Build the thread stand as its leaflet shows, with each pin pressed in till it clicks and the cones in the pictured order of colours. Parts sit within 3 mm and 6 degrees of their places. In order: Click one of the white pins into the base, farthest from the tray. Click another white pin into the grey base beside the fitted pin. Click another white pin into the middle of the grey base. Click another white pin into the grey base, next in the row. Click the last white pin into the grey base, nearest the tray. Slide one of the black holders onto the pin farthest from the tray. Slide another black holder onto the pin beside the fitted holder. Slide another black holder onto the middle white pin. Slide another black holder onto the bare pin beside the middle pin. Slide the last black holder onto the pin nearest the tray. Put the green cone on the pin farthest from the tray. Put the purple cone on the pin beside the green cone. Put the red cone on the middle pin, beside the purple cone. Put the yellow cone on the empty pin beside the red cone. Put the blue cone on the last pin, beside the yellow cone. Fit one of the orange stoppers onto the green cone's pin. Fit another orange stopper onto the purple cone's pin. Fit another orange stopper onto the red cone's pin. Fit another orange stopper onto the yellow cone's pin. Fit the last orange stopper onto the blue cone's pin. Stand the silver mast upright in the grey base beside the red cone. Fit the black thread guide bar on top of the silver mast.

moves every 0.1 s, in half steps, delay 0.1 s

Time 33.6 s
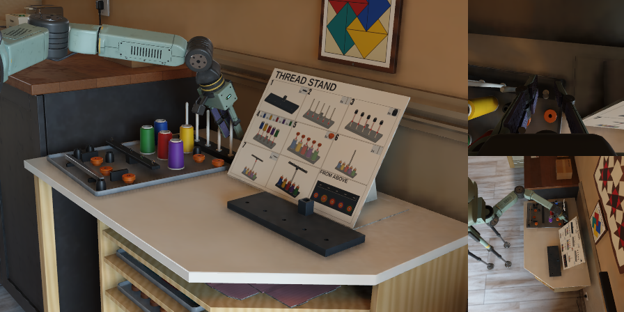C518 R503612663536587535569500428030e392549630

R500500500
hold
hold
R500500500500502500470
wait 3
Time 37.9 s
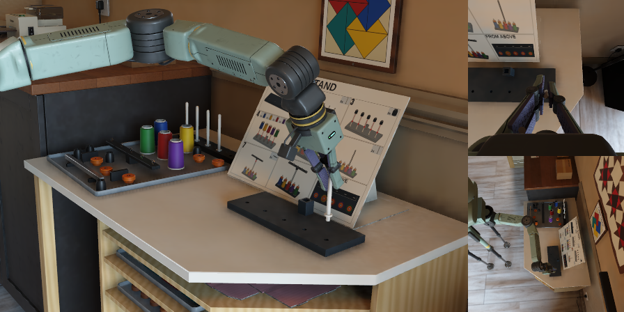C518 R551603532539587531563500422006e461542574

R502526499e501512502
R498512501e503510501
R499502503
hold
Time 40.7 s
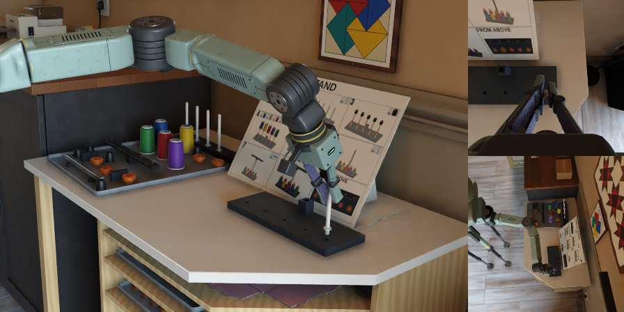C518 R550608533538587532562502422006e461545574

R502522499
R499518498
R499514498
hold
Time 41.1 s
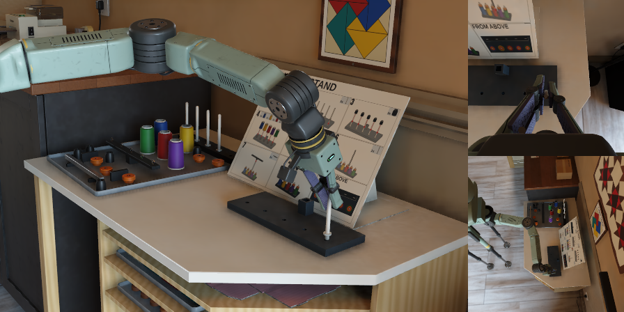C518 R550610533539586533562502422006e461546574

hold
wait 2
R500504500
R500494500
R500486500
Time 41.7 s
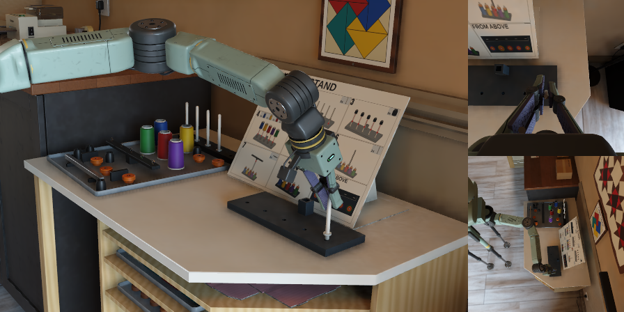C518 R550610533538587532562502422006e461545574

R500480500
R500488500
hold
hold
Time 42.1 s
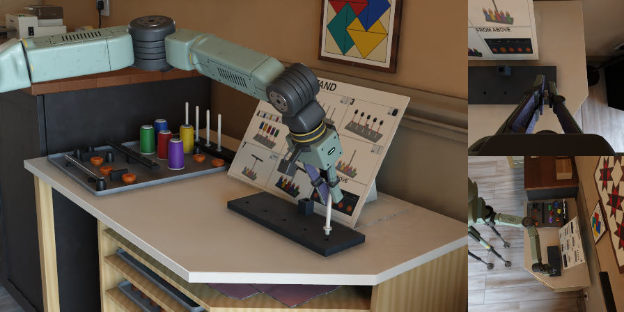C518 R550607533538587532562502422006e461544574

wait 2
R500506500
R499512498
R499516498
R500516500
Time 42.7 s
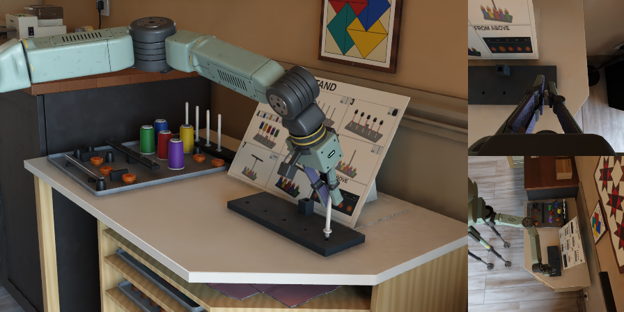C518 R550610533538587532562502422006e461545574

R500514500
R500514500
hold
hold
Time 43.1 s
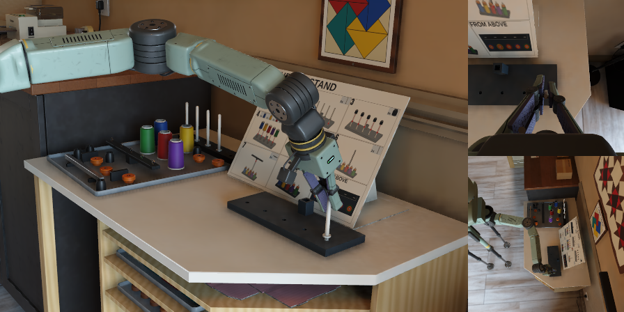C518 R550611533538587532562502422006e461546574

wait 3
R500512500
R500518500
R500522500
R503526501
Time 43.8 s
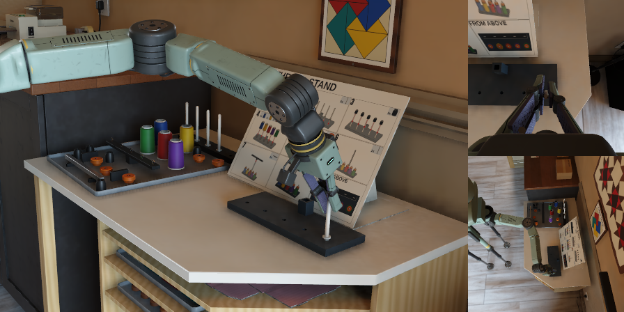C518 R550612533538586532562502422006e462547574

R503524501
R501516502
R501510502
R501502502
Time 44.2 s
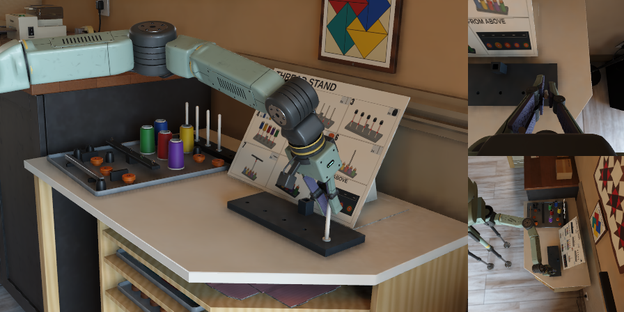C518 R550613533538586532562502422006e462547574

R500500500
hold
hold
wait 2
R500500500500500500524
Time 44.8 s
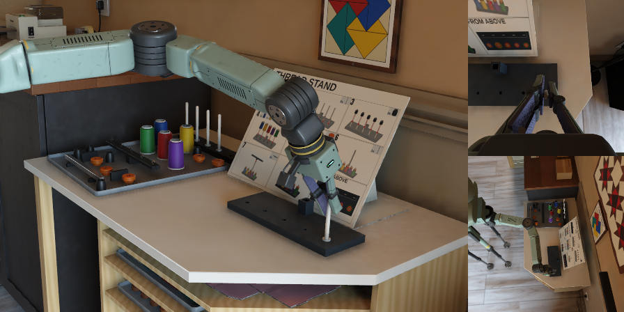C518 R550613533538587532562502422006e462547574

hold
hold
hold
hold
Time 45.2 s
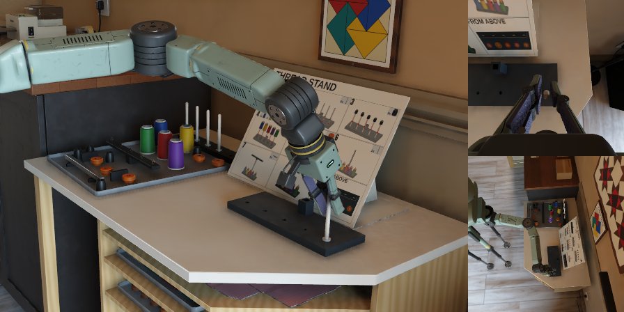C518 R550613533538587532562502422024e462547574

hold
R500486500
R500464500
R499438503
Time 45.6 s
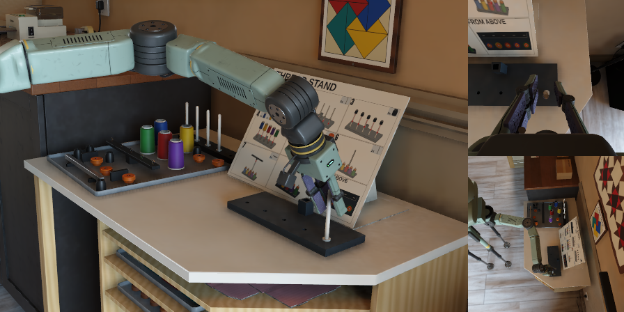C518 R550611533538586532562502422030e461545574

R499414507
R495400513500498500500
R494396520500496500500
R489404529
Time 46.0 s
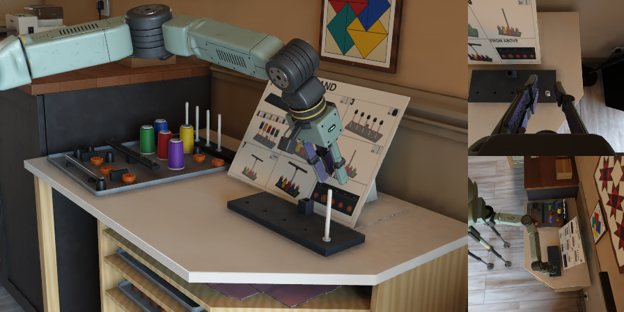C518 R549591535538586532563501422030e458534576

R484412542500496500500e476462526
R479422560500494500500
R473444571501494502500
R469466584501494502500
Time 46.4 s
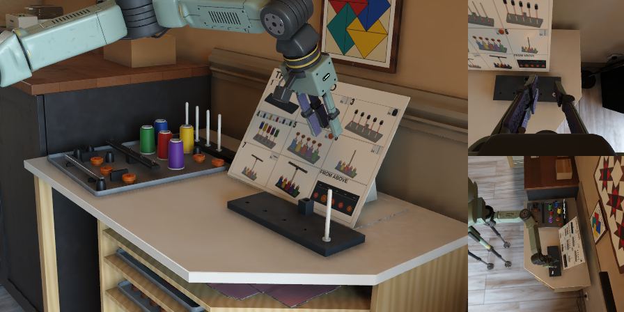C518 R545573546537586534565501424030e452526584

R465488592500494500500
R464502595
R463510598500496500500
R462514600500494500500
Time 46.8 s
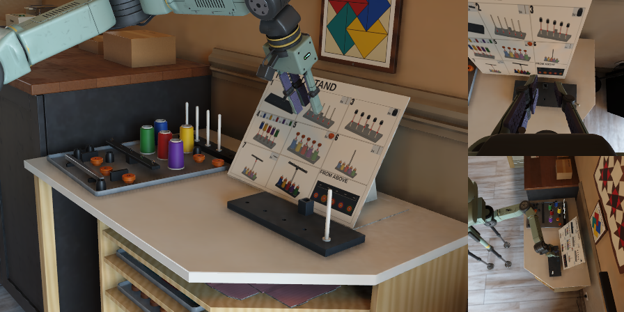C518 R537570566537586535568501427030e440524599

R462516600500494500500
R462514600500494500500e444514556
R462514596499494503500
R462516600501494502500
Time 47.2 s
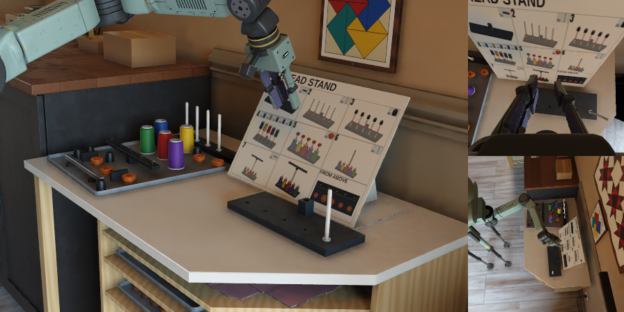C518 R529574588535586536571501430030e427527611

R463514598500494500500
R463514598500494500500
R463514598500494500500
R461514599500494500500
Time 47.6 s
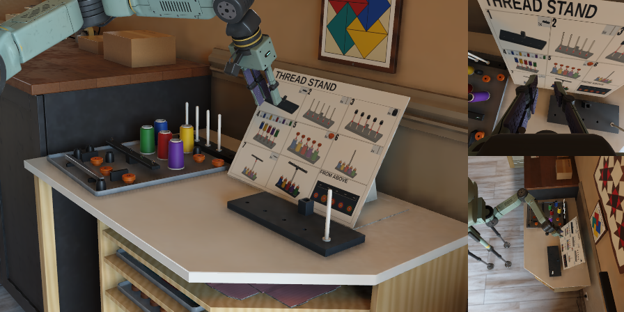C518 R520577610533586538574501433030e414529620

R463514598500494500500
R460516601500494500500
R463514598500494500500e451520522
R463514598500494500500e456522520
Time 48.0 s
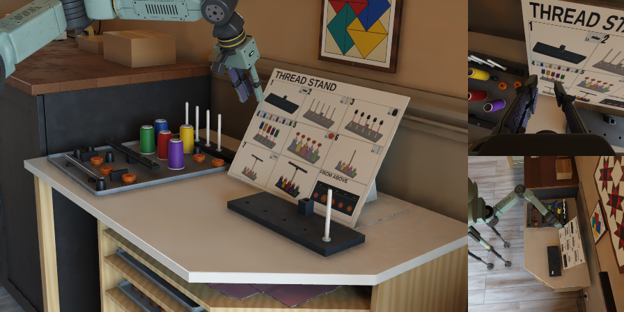C518 R511580632532587539577500436030e402532625

R463514598500496500500
R463514598500496500500
R463514598502496499500
R462516596502496499500
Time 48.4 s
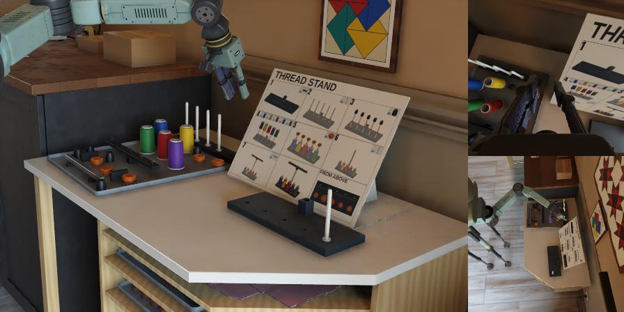C518 R503583653530587539579500439030e393536628

R464522595500496500500
R470530579
R476542559
R488544532
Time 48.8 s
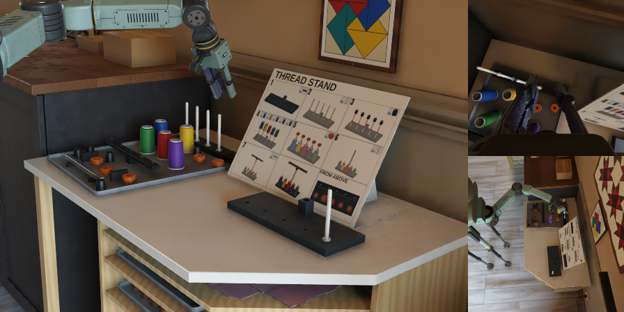C518 R495589672530587540580500440030e389541630

R493540514
R499526503
R500510500
hold
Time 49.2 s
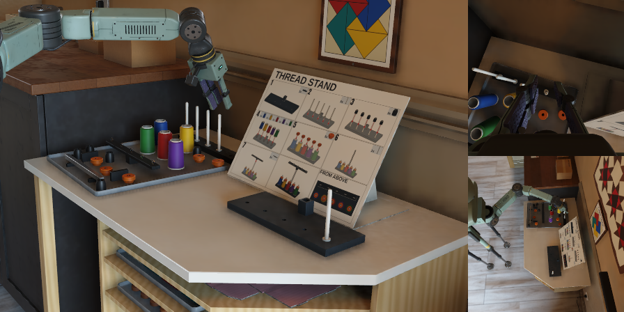C518 R494596675530587540580500440030e388544630

hold
hold
hold
R502516499
R502532499
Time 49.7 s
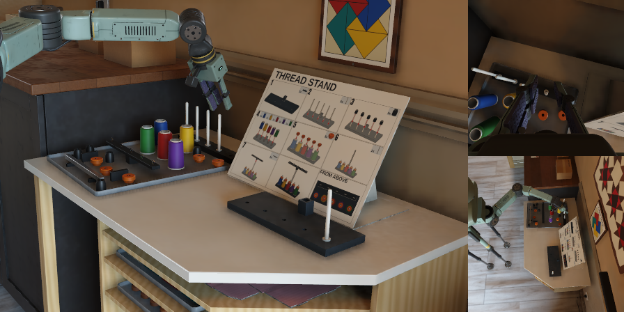C518 R494597675530587540580500440030e388544630

R502542499
R500542500
R499542498e499530503
R499540498e496528502
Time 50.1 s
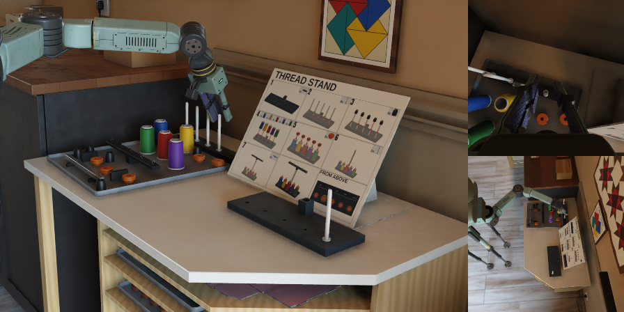C518 R494607675530587540580500440030e388550631

R500534500
R500526500
R500514500
hold
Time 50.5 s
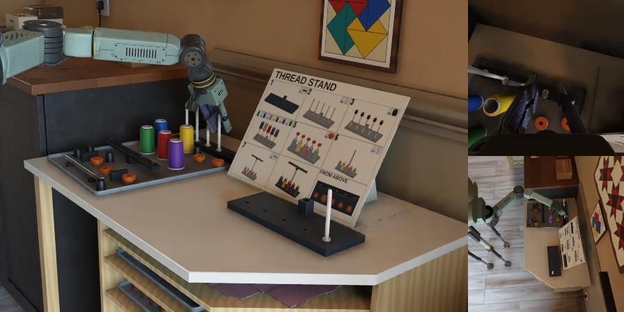C518 R494613675530587540580500440030e388553631

hold
hold
hold
R500500500500500500470
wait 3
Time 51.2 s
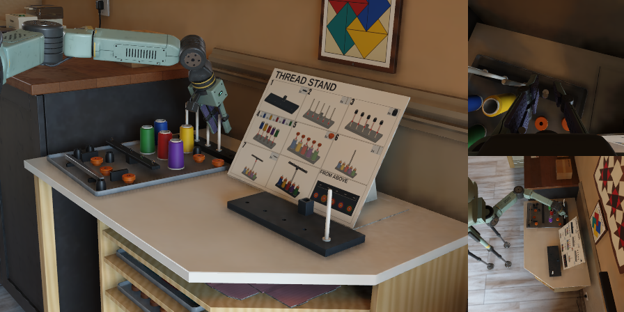C518 R494613675530587540580500440020e388553631

hold
hold
hold
hold
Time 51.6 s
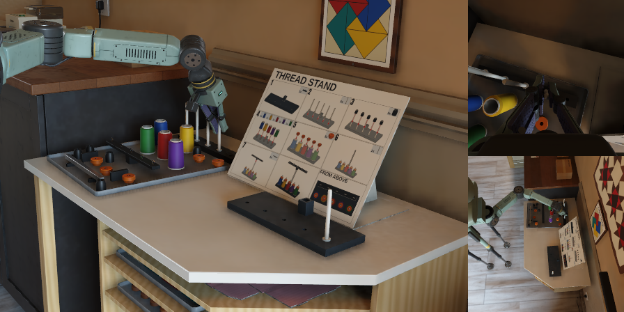C518 R494613675529587540580501440006e388553631

R502488499
R502468499
R502452490
R504444474
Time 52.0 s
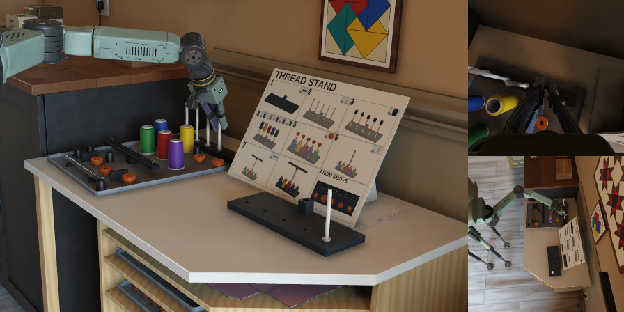C518 R495608675530586540580500440006e388549631

R508454448
R514468419500502500500
R520484401500504500500
R521494394501504502500
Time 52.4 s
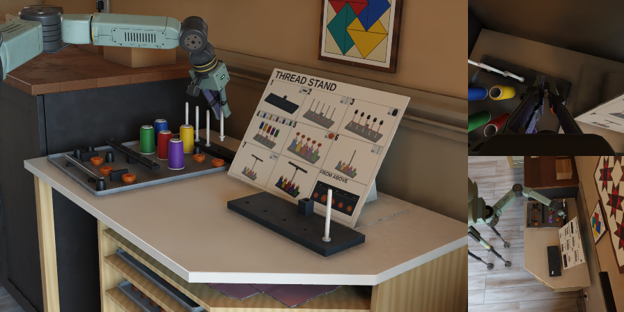C518 R497599661531586540580500439006e389543630

R521498394501506502500
R522498392498508501500e524494496
R522498392498508501500e532498494
R520498397498506501500e538496492
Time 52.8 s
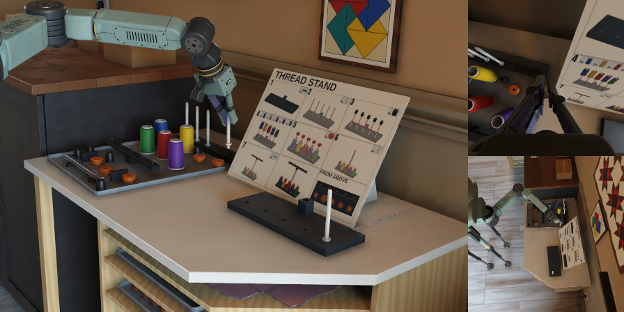C518 R502598637532586539577501436006e394541629

R522498392500506500500
R523498395500508500500
R528498396499508503500
R530496397499506503500
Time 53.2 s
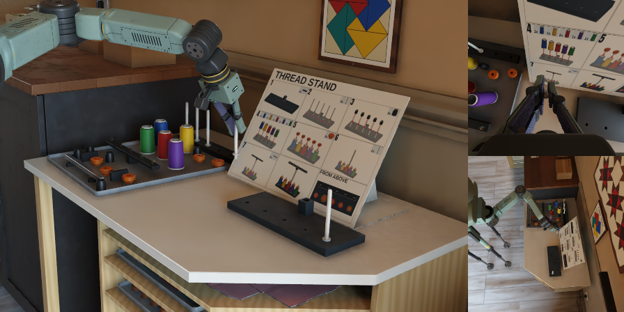C518 R507598614534586538573501432006e405539626

R534498395500506500500
R536498399500508500500e569500469
R540496399500508500500e573502463
R543496400500508500500e573502458
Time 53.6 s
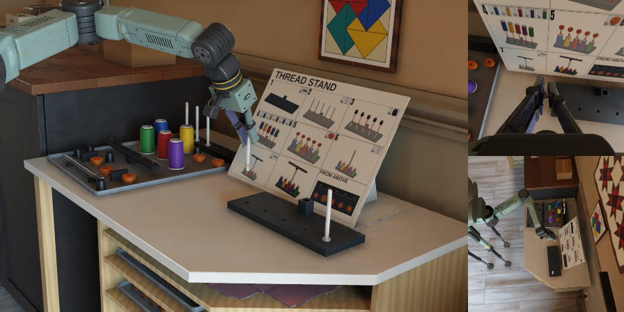C518 R515597591535587536569502428006e421538619

R547498400500508500500
R551498403499506498500
R552498405499506498500
R553496408500508500500
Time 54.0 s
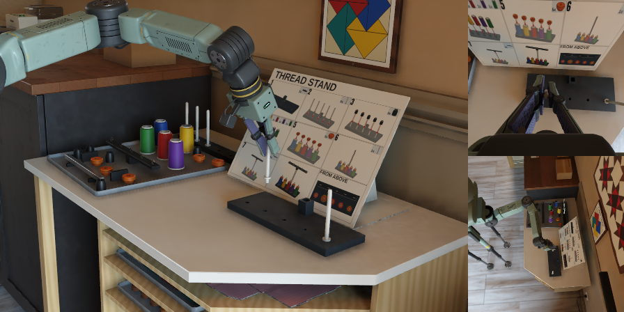C518 R525597569537587534566502425006e438538607

R554500410
R556506409500504500500
R545520425499504498500e553522437
R531538447
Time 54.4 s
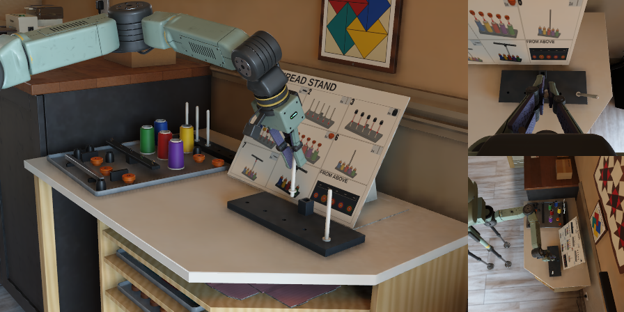C518 R538597549537587533563502422006e452540591

R519546474499502498500
R507542490
R501526497
R498512501
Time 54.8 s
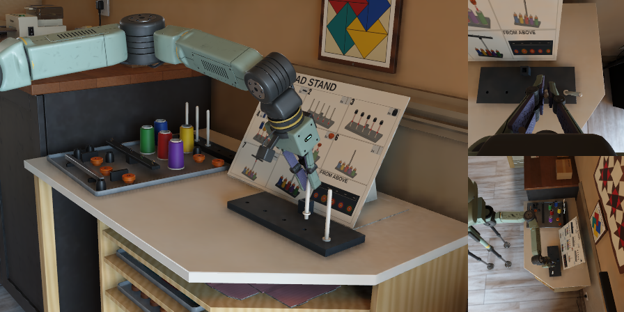C518 R541606544538587532562502422006e454545588

hold
hold
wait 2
R500506500
R499514503
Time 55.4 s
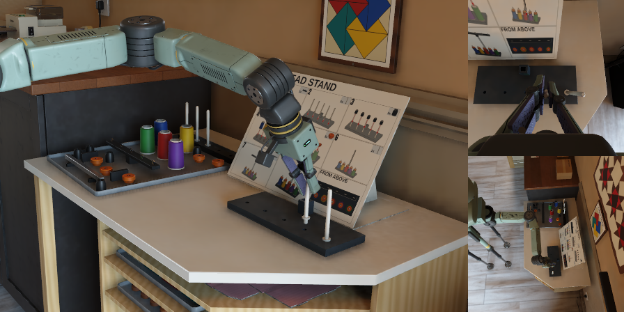C518 R541607544538587532562502422006e454545588

R499518503
R498516501
R500514500
R500514500
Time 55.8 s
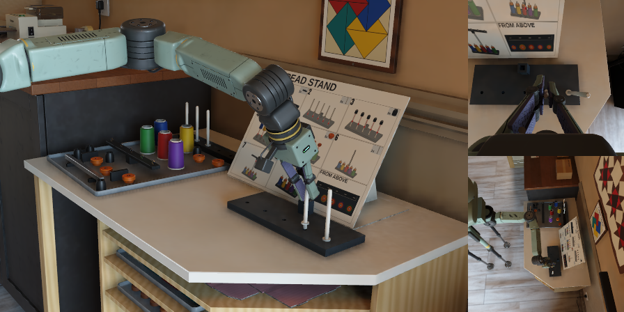C518 R541611544538587532562502422006e454547589

hold
hold
hold
hold
